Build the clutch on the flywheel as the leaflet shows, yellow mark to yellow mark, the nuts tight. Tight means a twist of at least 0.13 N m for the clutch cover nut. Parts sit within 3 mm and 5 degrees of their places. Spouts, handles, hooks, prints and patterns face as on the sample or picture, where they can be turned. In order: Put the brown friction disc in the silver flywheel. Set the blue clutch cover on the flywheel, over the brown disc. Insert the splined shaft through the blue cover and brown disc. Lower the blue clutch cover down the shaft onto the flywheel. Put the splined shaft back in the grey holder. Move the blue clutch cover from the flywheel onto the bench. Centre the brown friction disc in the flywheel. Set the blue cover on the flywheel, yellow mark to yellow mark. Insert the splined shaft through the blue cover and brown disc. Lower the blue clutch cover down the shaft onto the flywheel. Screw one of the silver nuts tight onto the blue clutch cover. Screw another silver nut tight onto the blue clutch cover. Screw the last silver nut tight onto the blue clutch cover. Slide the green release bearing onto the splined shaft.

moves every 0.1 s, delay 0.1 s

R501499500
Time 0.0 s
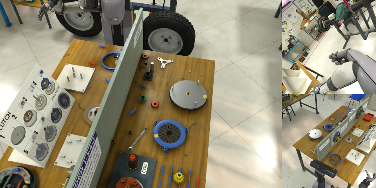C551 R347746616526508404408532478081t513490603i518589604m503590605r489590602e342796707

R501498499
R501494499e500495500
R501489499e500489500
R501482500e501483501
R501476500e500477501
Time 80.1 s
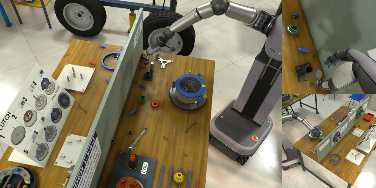C551 R515780542501600500404501471036t513515604i520563605m505564605r492533555e597692550

R502511500e497508502
R501503500500500501500e499503501
hold
hold
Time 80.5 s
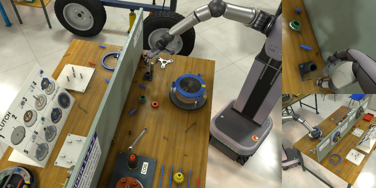C551 R515783542500600500404500471036t513515604i520563605m505564605r492533555e596694551

hold
Rt500501500
Rt500505500i500495500m500496500
hold
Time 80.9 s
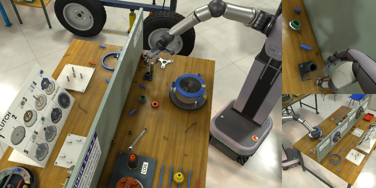C551 R515783542500600500404500471032t513517604i520561605m505562605r492533555e596694551

Rt500505500m500496500
Rt500504500i500495500m500496500
Rt500504500m500496500
Rt500504500i500495500m500496500
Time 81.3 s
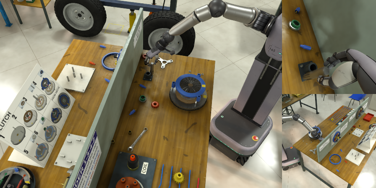C551 R515783542500600500404500471023t513522604i520556605m505558605r492533555e596694551

Rt500504500i500495500m500496500
Rt500504500i500495500m500496500
Rt500499500i501500500m500496500
Ri500501500m500496501
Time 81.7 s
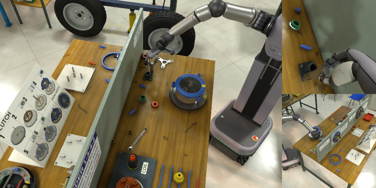C551 R515783542500600500404500471017t513524605i520553606m505553605r492533555e596694551

Rm500496501
Rm500497500
Rt500506499i500497499m500499499
Rt500509498i500496499m500499498r500500498
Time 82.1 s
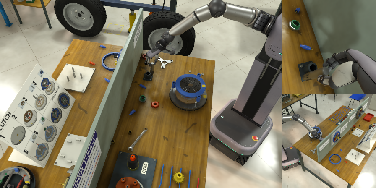C551 R515783542500600500404500471017t513522605i520554605m505550606r492533555e596694551

hold
Ri499496499m500497498r500500497
Rt501507498i499495499m500496498
Rt501509498m500495498r500500498
Rr500500498
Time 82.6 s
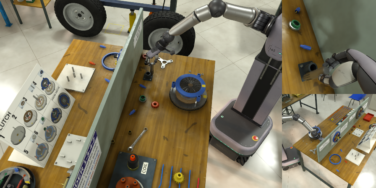C551 R515783542500600500404500471015t513525604i520553605m505551605r492533552e596694551

Rr500500498
R502496500m500496499r500500498
R502493500
R501485499r500501498
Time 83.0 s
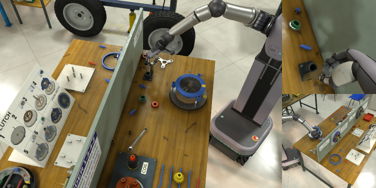C551 R515783542500600500404500471015t513525604i520553606m505551605r492533550e596694551

R501476499
R502468499t501510497i499494498m500495497
R502464499t501512497i499493498m500494497r500501499
R502459500
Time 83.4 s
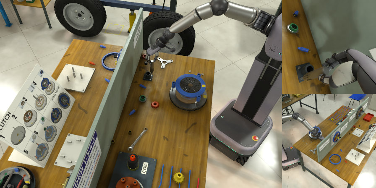C551 R515775542500600500404500471014t513525604i520552605m506551605r492535548e598689549

R501453500r500501499
R501458500r500501499
R502471500
hold
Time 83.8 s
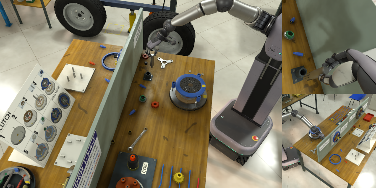C551 R515763542500600500404500471014t513525605i520552605m506551605r492536547e602683546

hold
hold
R501497500t502512497
R503493497
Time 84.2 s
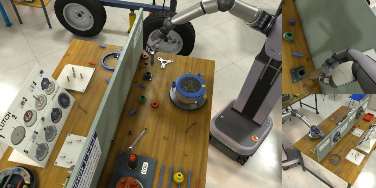C551 R515762542500600500404500471014t513525605i520552606m506551605r492536547e602682546

R510480487500499500500
R519466475499498500500
R529458464499497500500
R535457457499496500500e535468473
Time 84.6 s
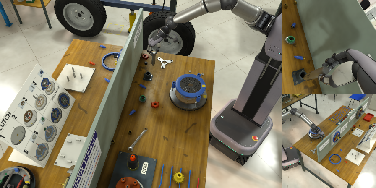C551 R519755536500600499405500469014t513525605i520552606m506551605r492536547e607676543

R540463454500496500500
R543470453500496500500
R547477453500496500500
R551483454499496500500
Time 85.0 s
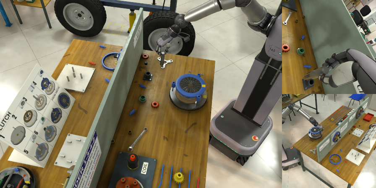C551 R532745521500600499406500465014t513525605i520553606m506551605r492536547e619667534

R554489456499496500500
R556495458
R558502461500496500500e540486485
R559509463500496499500e536489490
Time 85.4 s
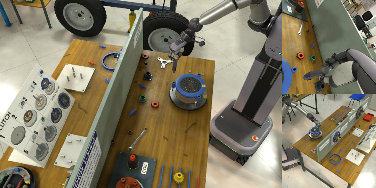C551 R551743505500600498408499461014t513525605i520553606m506551605r492536547e633661529

R558518467499496499500e527490498
R553523473499496500500
R537518483
R521510491
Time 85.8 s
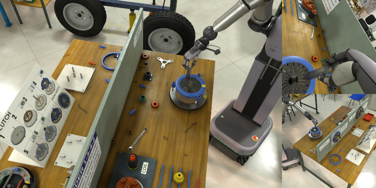C551 R566750497500600498409499458014t513525605i520553606m506551605r492536547e639658529

hold
R504500499500500499500
hold
hold
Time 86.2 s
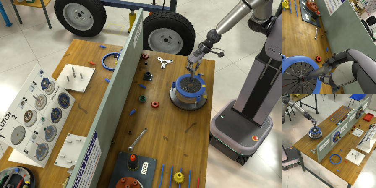C551 R567751497500600498410499457014t513525605i520553606m506551605r492536547e640658530

hold
R501499500
R501505500500499500500
R502512500
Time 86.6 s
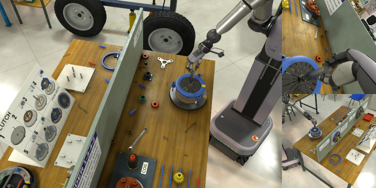C551 R567751497501600498410500457014t513525605i520553606m506551605r492536547e639658530

R502518500
R501521501
R501522500
R501522500
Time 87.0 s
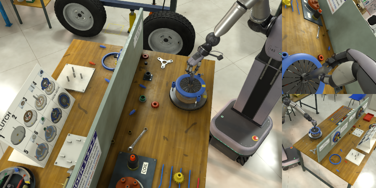C551 R567758497501600498410500457014t513525605i520553606m506551605r492536547e631659535

R502523500
R502523500
R502524500t502512496i498492497m499495498
R502523500
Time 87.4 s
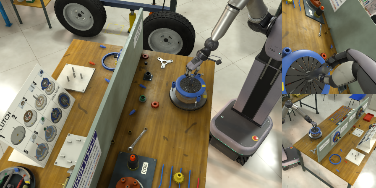C551 R567766497501600498410500457014t513525605i520553606m506551605r492536547e621663541

R501518500
R501512499
R501506499
R501502499
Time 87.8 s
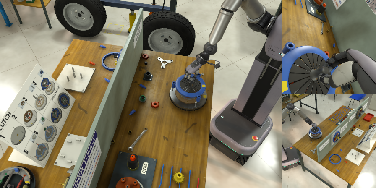C551 R567771497501600498410500457014t514525604i520553605m505550605r492536547e616667543

R501500499
R502499500t500512497m500497499
R503499500
R503499502
